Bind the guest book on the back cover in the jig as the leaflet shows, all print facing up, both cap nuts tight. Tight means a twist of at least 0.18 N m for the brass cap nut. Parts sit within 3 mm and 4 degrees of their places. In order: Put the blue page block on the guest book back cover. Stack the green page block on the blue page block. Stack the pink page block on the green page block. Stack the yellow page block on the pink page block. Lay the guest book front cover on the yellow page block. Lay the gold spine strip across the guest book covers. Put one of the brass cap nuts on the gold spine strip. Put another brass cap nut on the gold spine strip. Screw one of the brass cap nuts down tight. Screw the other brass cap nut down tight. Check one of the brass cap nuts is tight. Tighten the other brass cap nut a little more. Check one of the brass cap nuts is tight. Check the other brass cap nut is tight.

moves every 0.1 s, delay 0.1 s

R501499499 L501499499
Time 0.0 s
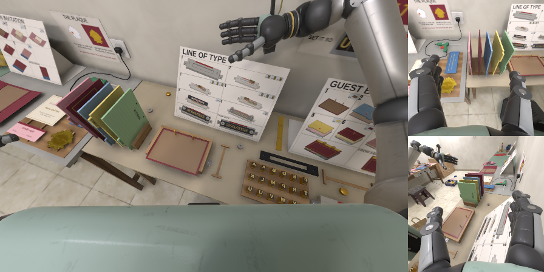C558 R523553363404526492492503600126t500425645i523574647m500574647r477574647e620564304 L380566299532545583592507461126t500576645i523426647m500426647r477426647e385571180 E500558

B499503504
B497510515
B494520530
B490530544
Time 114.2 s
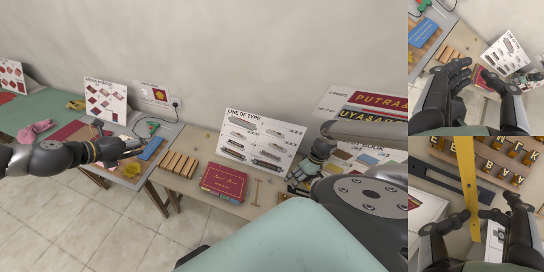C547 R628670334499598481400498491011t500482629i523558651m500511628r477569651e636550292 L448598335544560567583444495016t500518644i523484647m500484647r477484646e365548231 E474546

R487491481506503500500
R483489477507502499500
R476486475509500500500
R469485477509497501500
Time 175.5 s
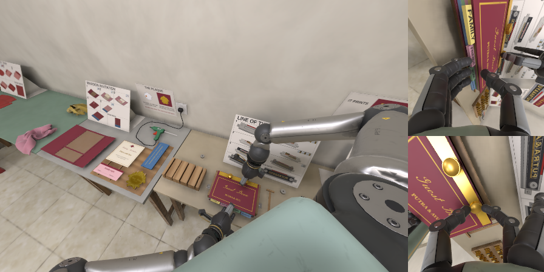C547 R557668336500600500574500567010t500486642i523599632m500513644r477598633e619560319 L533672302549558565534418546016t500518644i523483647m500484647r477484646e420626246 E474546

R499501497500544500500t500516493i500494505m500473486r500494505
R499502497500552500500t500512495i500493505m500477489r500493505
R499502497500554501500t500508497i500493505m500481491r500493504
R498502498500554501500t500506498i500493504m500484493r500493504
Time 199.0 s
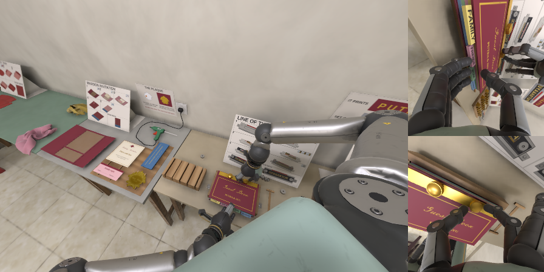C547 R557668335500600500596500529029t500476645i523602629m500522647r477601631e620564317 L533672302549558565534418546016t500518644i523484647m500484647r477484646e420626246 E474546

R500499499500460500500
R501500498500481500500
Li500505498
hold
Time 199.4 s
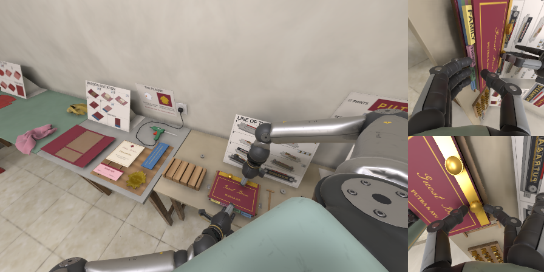C547 R557668335500600500564500577029t500476645i523602629m500522647r477601631e620563318 L533672302549558565534418546016t500518644i523484647m500484647r477484646e420626246 E474546

R499499499r500502498
Rt500503500m500496500
R499499499500501499500t500504500m500495500
Rt500504500
R500499499500502500500m500496499
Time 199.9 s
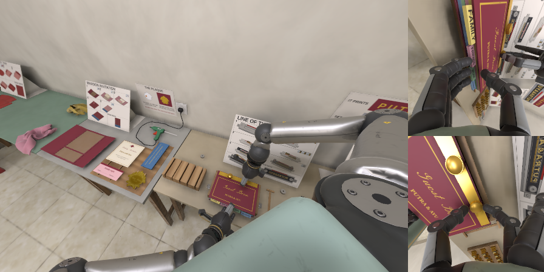C547 R557668335500600500564500577024t500478645i523602629m500520647r477600632e620563318 L533672302549558565534418546016t500518644i523484646m500484647r477484646e419626246 E474546

R500499499500507500500t500509497i500496503m500484494r500500499 Li500505499
R499499499501514500500t500515494i500494505m500474488r500497502
R499499499501526500500i500494505m500477490r500495504
R499500498500541500500t500510497i500494505m500484494r500496503
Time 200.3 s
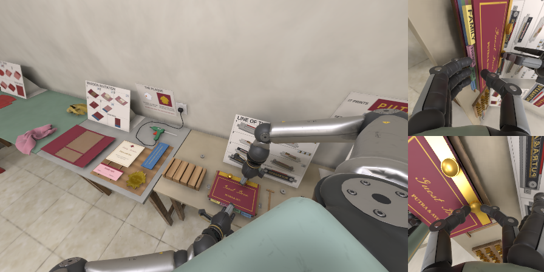C547 R557668336500600501572499569013t500483643i523599632m500513645r477597634e620563318 L533672302549558565534418546016t500518644i523484647m500484647r477484646e419626246 E474546

R498500497500551501500t500507498i500494505m500483493r500497502
R498501498500554501500t500505499i500493505m500486495r500498501
R498501498500554500500t500502499i500493504m500490496r500499500e498499503
R498501498500553500500t500499501i500493504m500493498
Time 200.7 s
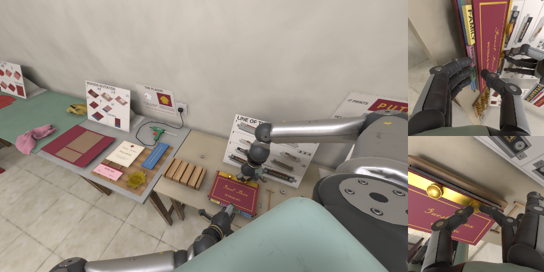C546 R557667336500600500600500505009t500487642i523592637m500513645r477588640e620564318 L533672303549558565534418546016t500518644i523484647m500484647r477484646e419626246 E474546

R498501498500553501500t500497501i500493504m500496499
R498501498501555501500t500496501m500498499r500506496 Li500505498
R498501499501554500500t500496502i500499500m500499500r500508494
R498501499500555500500t500495502i500505497m500500501r500510493
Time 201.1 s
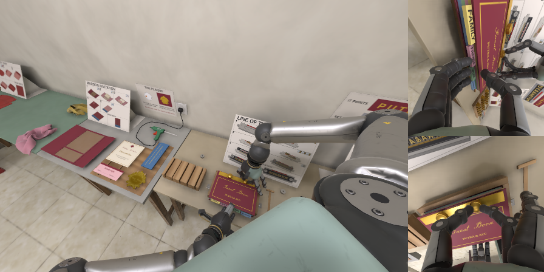C546 R557667335500600500573500432010t500486642i523584642m500514645r477585642e620563318 L533672303549558565534418546016t500518644i523484647m500484647r477484646e419626246 E474546

R498501500500555501500i500508495r500509493
R499501500501553501500t500497501m500499500r500508494
R499501500501553500500i500505497r500507495
R499501500500554500500e499499502
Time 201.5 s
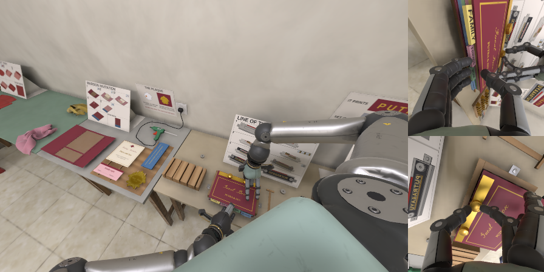C546 R557667335500600500500500400015t500483644i523590638m500515645r477591639e621564317 L533672303549558565534418546016t500518644i523484646m500484647r477484646e420626246 E474546

R498501500501554500500m500498500
R499501500501554500500t500502499i500497502m500495499r500501499
R500502499501554500500t500504499i500494504m500493498r500497502
R500501500501554500500i500493504r500495503
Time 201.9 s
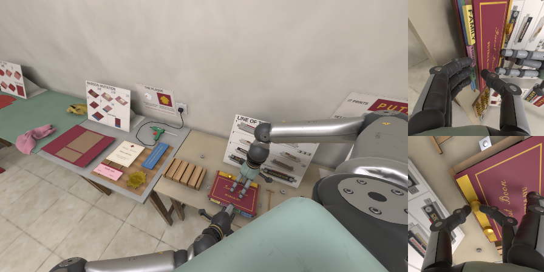C546 R557667335500600500427500431014t500482644i523593637m500513645r477596635e620564318 L533672303549558565534418546016t500518644i523484646m500484647r477484646e420626246 E474546

R500501500500540500500i500493504r500494504
R501501500500519500500i500494503m500495499r500493504
Rt500499501m500498500r500494504
Rt500498501i500501499m500499500r500496502
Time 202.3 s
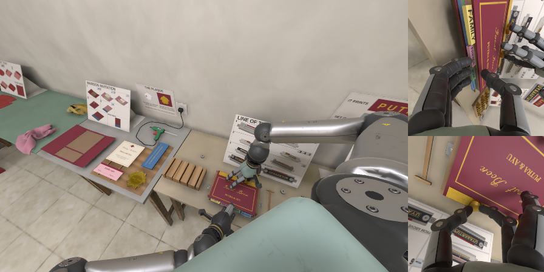C546 R557667335500600500402500481010t500485643i523584642m500513645r477590639e620564318 L533672303549558565534418546016t500518644i523484647m500484647r477484646e420626246 E474546

R500499499t500497501i500505497m500501501r500501499
Ri500508496r500505497
Rt500499500i500508496m500499500r500506496
Ri500506496m500501500r500505497
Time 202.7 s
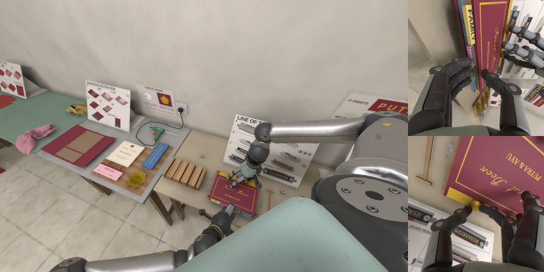C546 R557667335500600500402500481012t500483644i523588640m500513645r477588640e620564317 L533672303549558565534418546016t500518644i523484647m500484647r477484646e420626246 E474546

Rr500504497
R500500499500498500500i500502498r500503498
R500501499500495500500t500497501i500505496m500504501r500505496
R501502499500484500500t500494501i500508494m500507501r500508494
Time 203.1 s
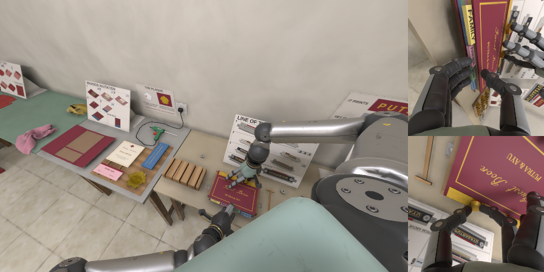C546 R557667335500600500402500480012t500483644i523593636m500513645r477593636e620564317 L533672303549558565534418546016t500518644i523484647m500484647r477484646e420626246 E474546

R501501498500464500500t500493501i500508494m500509502r500508493 Li500505499
R500501498500450499500t500493501i500506495m500508502
R499500499500445499500t500496501m500505501
R499499499500445500500m500502500
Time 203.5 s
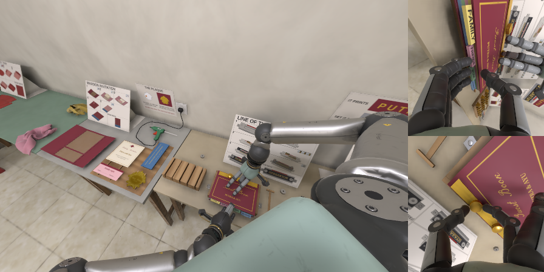C546 R557668335500600500422500437026t500478645i523601630m500521647r477601630e620565317 L533672303549558565534418546016t500518644i523484647m500484647r477484646e420626246 E474546

R500499499500445500500m500500499r500501500
R500499499500445500500m500499500
R500499499500445500500
R500499499500445500500e499498501 Li500505498
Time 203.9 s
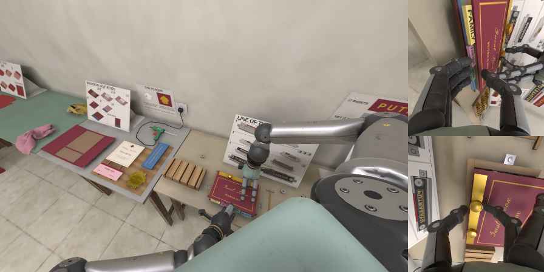C546 R557668335500600500495500400029t500476645i523603629m500522646r477604628e621565317 L533672303549558565534418546016t500518644i523484647m500484647r477484646e420626246 E474546

R499499499500446499500
R499499499500445500500
R500499498500444500500
R500499499500446500500
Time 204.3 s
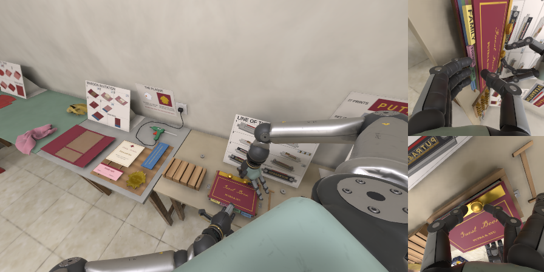C547 R557668335500600500571500430029t500476645i523603629m500522647r477603629e620564317 L533672302549558565534418546016t500518644i523484647m500484647r477484646e420626246 E474546

R499499499500445499500
R499499499500446499500e498498503
R500499499500446500500
R500499499500446500500
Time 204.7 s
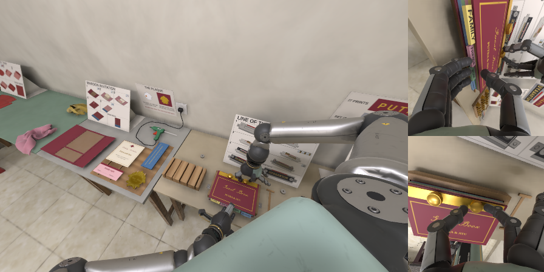C547 R557668335501600500599499515029t500476645i523603629m500522647r477603629e620564318 L533672302549558565534418546016t500518644i523484647m500484647r477484646e420626246 E474546

R500499498500445500500
R499499499500455500500
R499499499500478500500
R499499499500494500500
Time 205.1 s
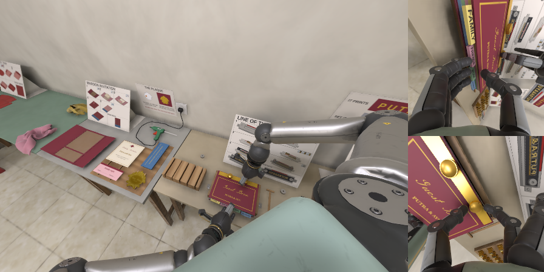C547 R557668335500600501568499573029t500476645i523603629m500522647r477603629e620564318 L533672303549558565534418546016t500518644i523484647m500484647r477484646e419626246 E474546

hold
hold
R500500498t500504500m500496500
R501500498499501500500t500504499i500500501m500495499
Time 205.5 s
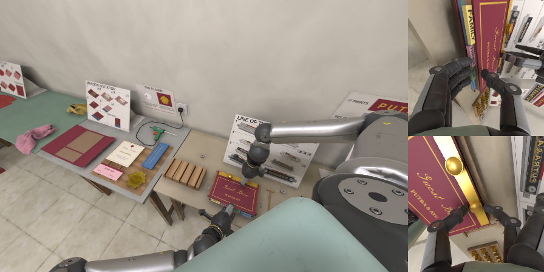C547 R557668335500600501564500577029t500476645i523603629m500522647r477603629e620564318 L533672302549558565534418546016t500518644i523484647m500484647r477484646e420626246 E474546

R501500498499502500500t500512496i500497503m500483494r500498502
R500499499500503500500t500503500i500500501m500499500r500500499
R499499499500509500500t500505499i500499501m500493498r500499500
R499499499500518500500i500499500r500499501
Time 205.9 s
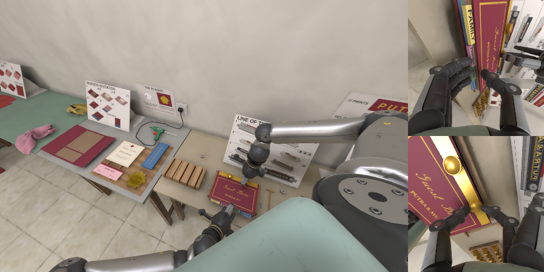C547 R557668335500600500570500572020t500480645i523601630m500518646r477600632e620564317 L533672303549558565534418546016t500518644i523484647m500484647r477484646e419626246 E474546

R499500499500533500500i500497502m500491498r500499500
R500500498500546500500t500504499i500496503m500492498r500500499
R500500498500552499500i500496504r500499500e499499502
R500500498500554499500i500496503r500496503
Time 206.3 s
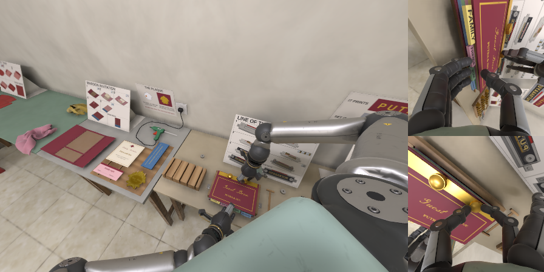C546 R557668335500600499599500517016t500482644i523598633m500516646r477598633e620564318 L533672303549558565534418546016t500518644i523484647m500484647r477484646e419626246 E474546

R499500499501554500500i500495504r500497502
R499501499501555500500t500504499i500498502m500493498r500497503
R499501499500554500500t500504499i500496503m500493498r500496503
R499501499500554500500i500495503r500494504
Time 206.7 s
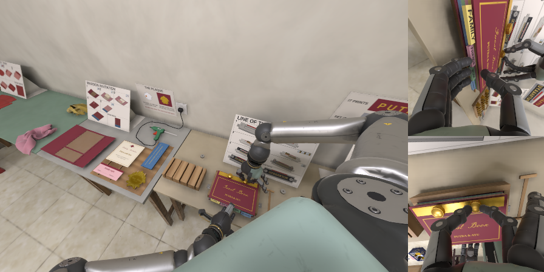C546 R557667336500600500586500449012t500484644i523595636m500514645r477595635e621564317 L533672303549558565534418546016t500518644i523484647m500484647r477484646e419626246 E474546

R499502499500554500500t500501500i500496502m500496499r500493504
R498502499500553500500t500499501i500497502m500498500r500494504e499499502
R499502499501553500500t500498501i500498501m500499500r500498502
R499502500501553500500t500497501i500501499m500500501r500502499
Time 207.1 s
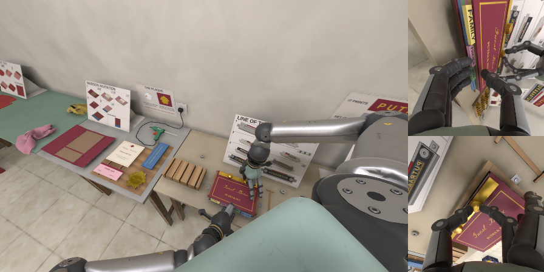C546 R557667335500600500511500401010t500486643i523589639m500514645r477588640e621564318 L533672303549558565534418546016t500518644i523484647m500484647r477484646e420626246 E474546

R500502500500553500500i500504498m500500501r500505497
R500502500500553500500i500506496r500506496
R500502500500553500500i500505496r500506496
R500502500500553499500t500498501i500506495m500501501r500505496
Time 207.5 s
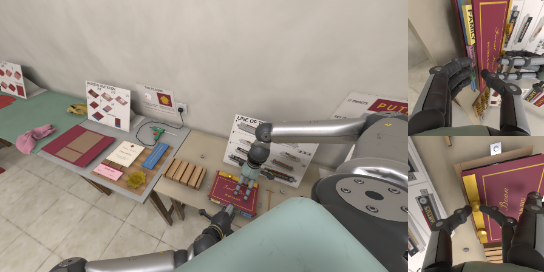C546 R557667335500600500445500417013t500484644i523594636m500514645r477593637e621564317 L533672303549558565534418546016t500518644i523484647m500484647r477484646e420626246 E474546

R500502500500555499500r500504497
R499502500501551500500r500504497 Li500506498
R500502500501531500500i500505495m500502501 Li500506499
Rr500502498
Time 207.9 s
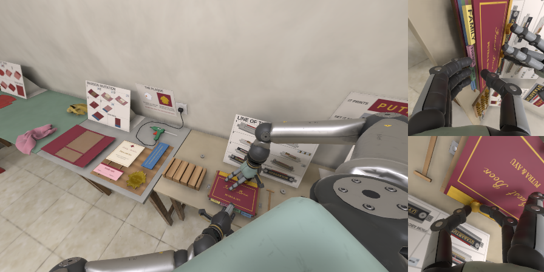C546 R557667335500600500402500479015t500482645i523597634m500515645r477599632e621565317 L533672303549558565534418546016t500518644i523484647m500484647r477484646e420626246 E474546

R501502499500502499500
Rt500501500m500499500
Rt500502500i500503497m500497500r500498502
R500499499500500500500i500502498r500496503
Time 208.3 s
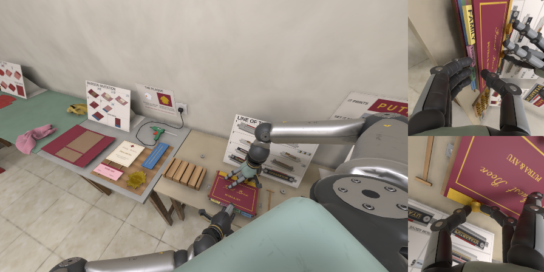C546 R557667335500600500402500481015t500482645i523596635m500515645r477599632e621565317 L533672303549558565534418546016t500518644i523484647m500484647r477484646e420626246 E474546

Ri500501499r500494504 Li500505498
Rt500502499r500495504
Ri500502498m500497499r500496503
R500499499 Li500505498
hold
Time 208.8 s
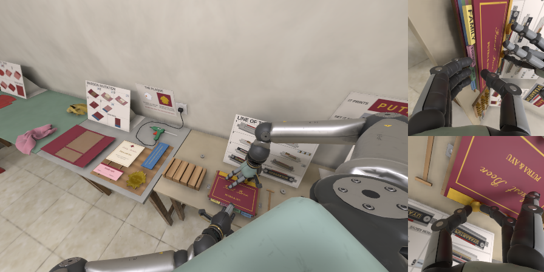C546 R557667335500600499402500481013t500484644i523593637m500515646r477594636e621565317 L533672303549558565534418547016t500518644i523484647m500484647r477484646e420626246 E474546

Ri500504497m500497500
Rr500499501 Li500505498
hold
Rm500497499
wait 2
Rr500500499
R500500499500498500500i500503498m500498499r500501499
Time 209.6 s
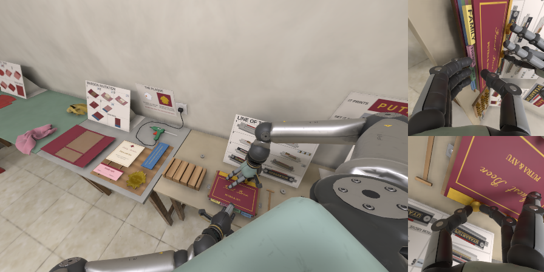C546 R557667335500600499402500481012t500485644i523594636m500514646r477591638e621565317 L533672303549558565534418546016t500518644i523484647m500484647r477484646e420626246 E474546

R500502499500495500500t500497501i500504497m500502500r500505496
R500503499500485500500t500493501i500504497m500507501r500510493
R501502499500470500500t500491501i500505496m500509501r500510492
R500502498500460500500t500491501i500504496m500510502r500507494
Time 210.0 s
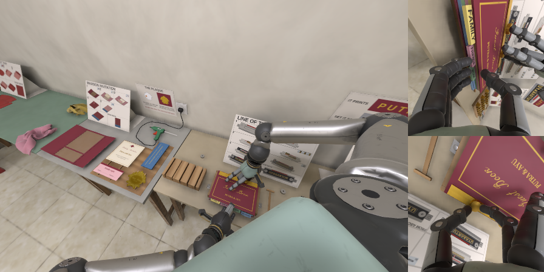C546 R557667335500600499406500465017t500482644i523598634m500516645r477598633e621565317 L533672303549558565534418546016t500518644i523484647m500484647r477484646e420626246 E474546

R499501499500456500500i500504496m500508501
R499499499501456500500t500498500i500504497m500503500
R499498499501457500500i500502498m500500501r500502498
R500499499500457500500i500504496m500499500
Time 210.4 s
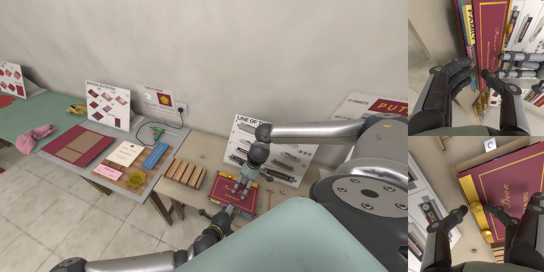C547 R557668335500600500447500415032t500475645i523600631m500524647r477598633e621565317 L533672302549558565534418546016t500518644i523484647m500484647r477484646e420626246 E474546

R500499499500456500500i500502498m500499500
R499500499499462500500r500502498
R499502498496473500500
R499503498495484500500
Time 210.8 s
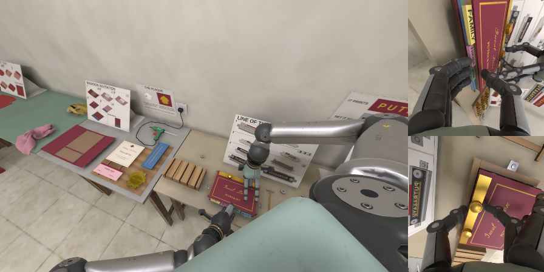C546 R557668335500600498505498400030t500475645i523603629m500523647r477597634e621566317 L533672303549558565534418546016t500518644i523484647m500484647r477484646e419626246 E474546

R499501499497493500500
hold
hold
R500499499501501499500t500501500m500498500r500507494
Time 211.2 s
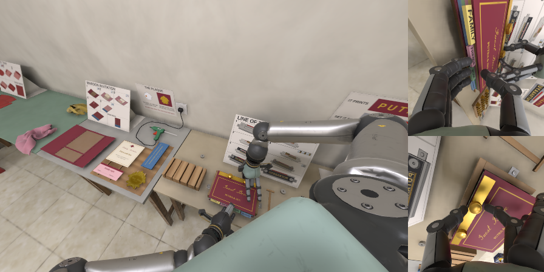C547 R557669335500600494515494401030t500475645i523603629m500523647r477596635e619566318 L533672302549558565534418546016t500518644i523484647m500484647r477484646e420626246 E474546

R501500499t500505500m500495500
R500500499501501500500m500495500
Rt500505500m500495500
Rt500499500m500498500
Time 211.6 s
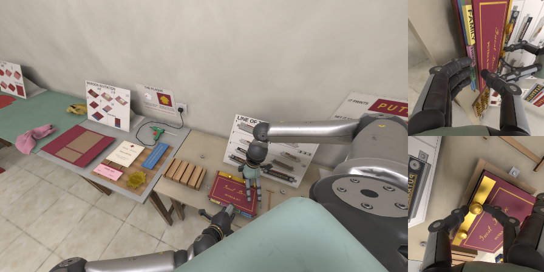C547 R557669335501600495513495401024t500478645i523603629m500520647r477600631e619567318 L533672302549558565534418546016t500518644i523484647m500484647r477484646e420626246 E474546

R500499499500501500500t500509497i500497502m500485494r500501499
Rt500519492i500494505m500471486r500498502
Rt500527487i500494505m500462478r500494505
Ri500494505r500493506
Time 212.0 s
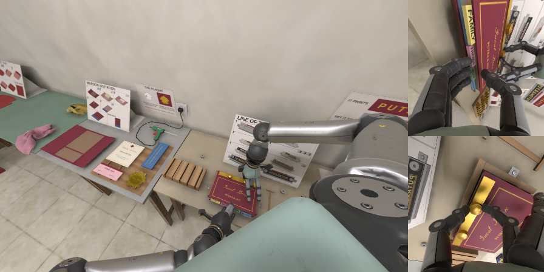C547 R557669335501600495512495401020t500480644i523599632m500517646r477599632e619567318 L533672303549558565534418546016t500518644i523484647m500484647r477484646e420626246 E474546

R499499499500501500500i500494505m500463478r500493506
R499499498500505500500t500523490i500493505m500466482r500494504
R498498498500508500500t500525488i500493504m500463478r500496503
R499498498500510500500i500493504r500496502 Li500506498
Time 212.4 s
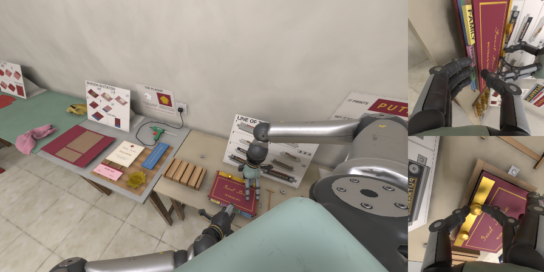C547 R557669335501600495508495400019t500481644i523592638m500517646r477591639e619567318 L533672302549558565534418546016t500518644i523484647m500484647r477484646e419626246 E474546

R499499499500512500500t500522491i500493504m500467483r500495503e500497501
R500499499501513500500i500493504r500497502
R500498499501514500500i500493504r500496502
R499498499500514500500i500493503
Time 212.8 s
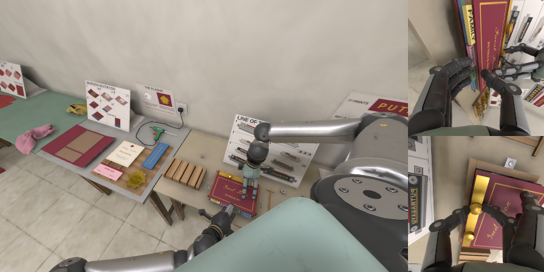C547 R557669335500600495489495401019t500481644i523583642m500517646r477587641e620566318 L533672302549558565534418546016t500518644i523484646m500484647r477484646e420626246 E474546

R499499499500515500500
R499499499500516500500r500497501
R500499499500515500500
R500499499500515500500r500496502
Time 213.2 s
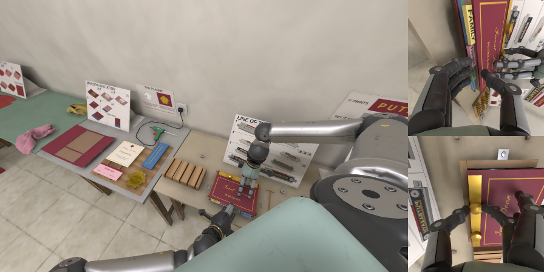C547 R557669335499600495467495406019t500481644i523577645m500517646r477582643e620566317 L533672302549558565534418546016t500518644i523484646m500484647r477484646e419626246 E474546

R500498499501515500500
R500499499501513500500
R499499499500512500500
R499498499500511500500t500524489m500464480r500499500 Li500506499
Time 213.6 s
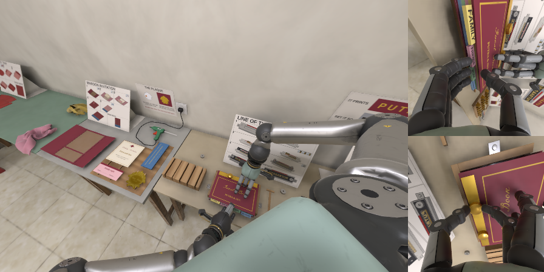C547 R557669335498600496448495415019t500481644i523577645m500517646r477579645e621565316 L533672302549558565534418546016t500518644i523484646m500484647r477484646e419626246 E474546

R499499499500509500500t500525488m500462478r500499500
R500499499500508500500
R500498499500506500500
R500499499500504500500
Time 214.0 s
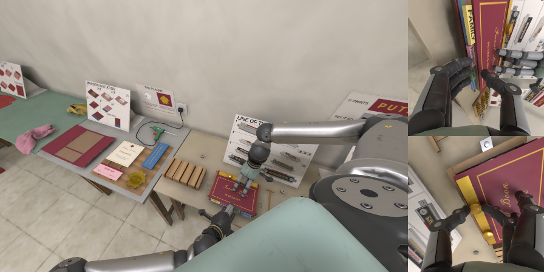C546 R557669335497600496437495422019t500481644i523577645m500517646r477578645e621565316 L533672302549558565534418546016t500518644i523484647m500484647r477484646e419626246 E474546

hold
hold
R499499499501499500500t500519492m500470486
Rt500507498m500489497
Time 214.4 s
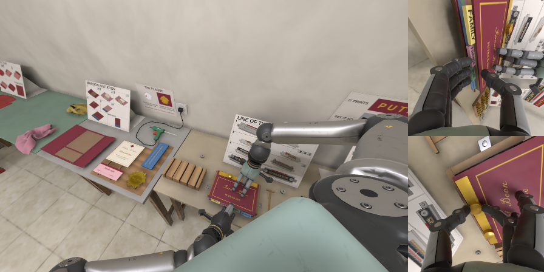C546 R557669335497600496436495424019t500481644i523577645m500517646r477578645e621565316 L533672302549558565534418546016t500518644i523484647m500484647r477484646e419626246 E474546

R500498499500497500500t500499500m500500501
R500499499500494500500m500500499 Li500505497
R499499499500490500500m500500499
R499499498500485500500t500499500m500500499
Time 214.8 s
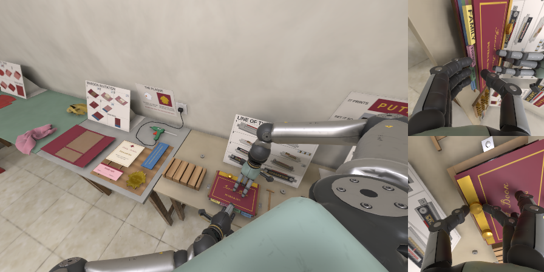C546 R557669335497600496441495419023t500479645i523577645m500519647r477578645e621565316 L533672303549558565534418546016t500518644i523484647m500484647r477484646e419626246 E474546

R500499499500483500500t500498500i500502499m500502500r500502499
R500499499500483500500
R499499499500483500500t500498499
R499499498500483499500t500499500i500505498m500501500r500505498
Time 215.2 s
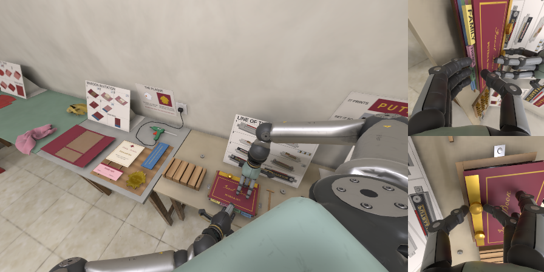C547 R557669335498600495466495406027t500477645i523579644m500521647r477579644e621566317 L533672303549558565534418546016t500518644i523484646m500484647r477484646e419626246 E474546

R500499498500483499500i500514493m500501500r500512493 Li500506499
R500499499500484500500i500516490m500501500r500514492
R499499499500484500500t500499500i500515490r500513491
R499499499500483500500i500511492r500511492
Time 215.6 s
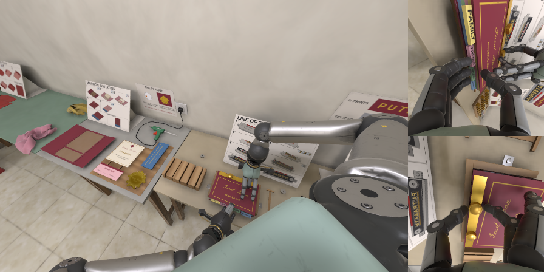C547 R557669335500600495491495401028t500476645i523594636m500522647r477593637e620566318 L533672302549558565534418546016t500518644i523484647m500484647r477484646e419626246 E474546

R499499499500483500500r500509493
R500499499500484500500i500504496e498497503
R500499499501490500500i500502498r500504497
hold
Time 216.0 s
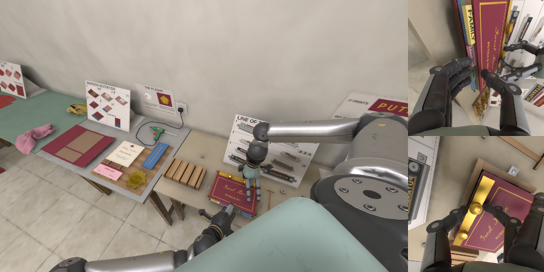C547 R557669335501600495513495401029t500476644i523601631m500522647r477601630e619566318 L533672302549558565534418546016t500518644i523484647m500484647r477484646e419626246 E474546

hold
hold
R500499499499500500500t500501500m500498500
Rt500504500m500495500
hold
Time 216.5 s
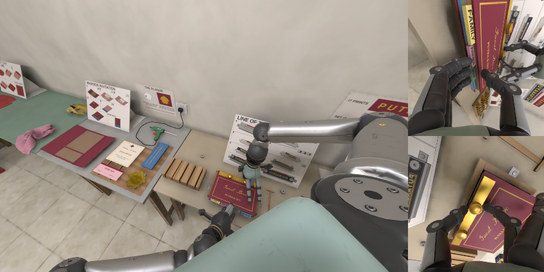C547 R557669335501600495514495401028t500476644i523602629m500522647r477602629e619566318 L533672302549558565534418546016t500518644i523484647m500484647r477484646e420626246 E474546

R499499498t500504501m500495500
R499499498500501500500t500499500m500499499
Rt500509497i500497502m500484494r500498502
Rt500519492i500494505m500471486r500495504 Li500506498
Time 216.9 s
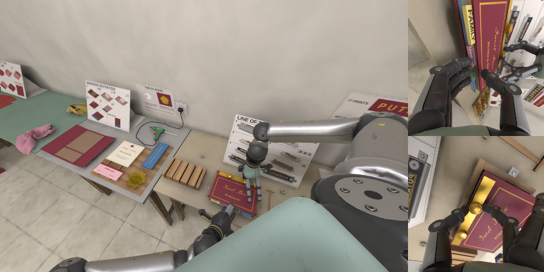C547 R557669335501600495513495401023t500478645i523602629m500519647r477602629e619566318 L533672302549558565534418546016t500518644i523484647m500484647r477484646e419626246 E474546

Rt500527487i500494505m500462478r500494505
R500499499500501500500i500494505m500464479r500494505
R500499499500502500500t500526488i500494505m500463479r500494505
R500499499500505500500i500493505r500494505
